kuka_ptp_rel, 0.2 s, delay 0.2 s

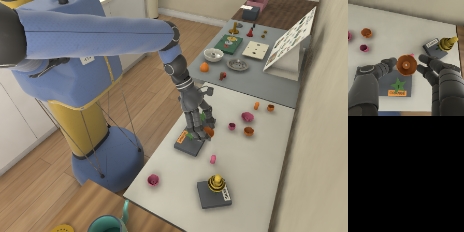R joints 129 32 -120 119 -69 -9 -99, 798 -154 129, 55 -8 -83, 2 -99 10, 52, tips 0 -35 180, 15 41 179, -15 39 181. Torso joints 529. Base. Camera 939 -704 749, -32 63 -70, 89 46 0

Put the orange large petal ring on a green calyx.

PTP_REL {A1 0.64, A2 0.35, A3 0.21, A4 1.27, A5 -0.72, A6 0.11, A7 1.45}
GRIP(48.3)
